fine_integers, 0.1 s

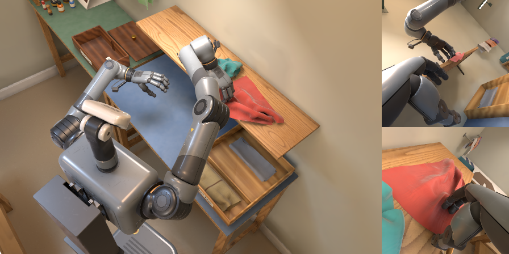R 621 -39 1221, 3 0 -100, -9 -100 0, 57, tips 17 10 124, 27 83 125, 6 84 125, -16 83 121. L 529 223 1110, 27 -72 -64, -23 60 -76, 70, tips 17 -3 123, 27 -89 125, 6 -90 125, -16 -90 121. Base. Camera -198 -447 2259, 48 31 -82, 61 -79 5
62143,-3930,122056,-31371,1387,-444,5665,1710,1035,12390,2687,8327,12500,560,8372,12496,-1579,8274,12115,52910,22264,111012,-4936,26770,-12467,6963,1665,-340,12340,2745,-8933,12460,560,-8974,12471,-1643,-8977,12087,0,0,0

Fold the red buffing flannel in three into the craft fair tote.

62152,-3911,121434,-31357,1451,-436,5652,1635,1085,12416,2662,8321,12499,560,8400,12490,-1563,8296,12116,52906,22279,111003,-4935,26769,-12472,6973,1677,-306,12336,2780,-8898,12460,560,-8924,12471,-1680,-8921,12083,1,0,-3
